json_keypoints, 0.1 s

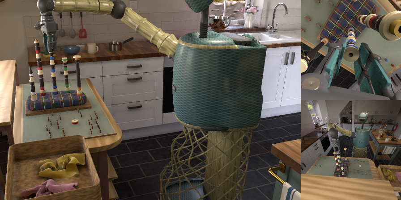R 844 -270 352, -1 -1 -100, 47 -88 0, 26. Base. Camera 724 1599 741, -22 -91 -36, -97 23 1
{"arm": {"points": [844.8, -268.6, 471.7, 832.7, -249.2, 351.7, 854.6, -289.9, 351.8]}, "base": [0.0, 0.0, 0.000]}

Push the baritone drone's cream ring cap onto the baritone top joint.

{"arm": {"points": [844.7, -268.7, 473.1, 828.8, -242.1, 353.1, 858.4, -297.0, 353.2]}}
